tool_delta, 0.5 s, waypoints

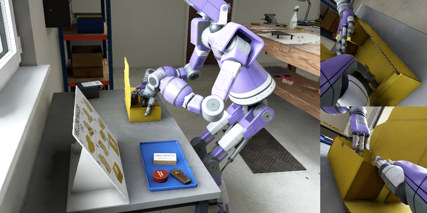R -83 653 1600, -4 85 -53, -39 -50 -77, 28, tips 52 105 74, 27 144 97, 4 154 102, -18 144 98. L -58 610 1378, -26 95 -17, 20 -12 -97, 35, tips 15 -23 124, 24 -73 125, 6 -71 123, -10 -41 61. Base. Camera 655, 1 39 92, 100 -2 0

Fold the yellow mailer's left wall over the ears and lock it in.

R499495507502501500501t499499502i500500500m500500500r499499502 L501502503498495501472t502480496i500512498m500507499r500499498 B500500500
